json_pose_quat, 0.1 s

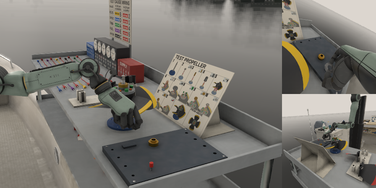R 579 -229 965, 20 6 -98, 38 -92 3, 20, tips 22 29 129, 23 83 131, 8 53 80, -14 49 71. Base. Camera 149 -1184 1466, 43 84 -33, 89 -45 1
{"arm": {"position": [0.579, -0.229, 0.965], "rotation": [0.007, -0.975, -0.194, -0.106], "gripper": 0.020, "thumb": [0.022, 0.029, 0.129], "index": [0.023, 0.083, 0.131], "middle": [0.008, 0.053, 0.080], "ring": [-0.014, 0.049, 0.071]}, "base": [0.000, 0.000, 0.000]}

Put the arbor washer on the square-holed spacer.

{"arm": {"position": [0.593, -0.189, 0.998], "rotation": [0.014, -0.968, -0.230, -0.102], "gripper": 0.004, "thumb": [0.022, 0.031, 0.128], "index": [0.024, 0.078, 0.129], "middle": [0.008, 0.053, 0.078], "ring": [-0.014, 0.050, 0.069]}}
